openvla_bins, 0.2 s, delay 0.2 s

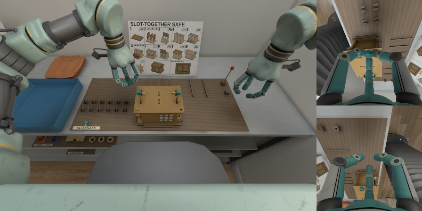R 335 -56 483, 0 57 82, -50 71 -50, 27, tips 0 -22 146, 18 11 146, -19 11 146. L -123 -100 517, 8 63 77, -38 -70 61, 15, tips 0 16 146, 13 -8 146, -13 -8 145. Base. Head 0 54. Camera 559, 0 -58 -82

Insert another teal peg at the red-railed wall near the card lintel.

128 128 128 128 128 128 50 128 128 128 128 128 128 128 128 128 132 142 124 128 165 183 0 128 127 127 128 128 128 127 127 129 128 128 128 128 128
